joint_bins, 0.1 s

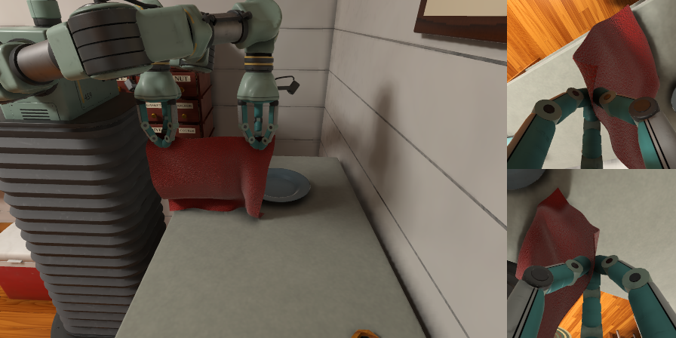R joints 104 30 -96 80 -126 122 -83, 570 -212 249, 0 -13 -99, 0 -99 13, 0, tips 0 -10 148, 7 3 149, -2 2 147. L joints 90 -17 -71 86 -139 128 147, 358 -212 249, 0 -12 -99, 0 99 -12, 0, tips 0 9 148, 5 -2 147, -4 -2 148. Torso joints 415. Camera 584 -812 500, -3 88 -47, 100 4 1

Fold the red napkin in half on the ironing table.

127 130 123 130 125 127 128 78 128 128 128 128 128 128 128 128 128 121 125 128 126 124 120 130 79 128 128 128 128 128 128 128 128 128 128
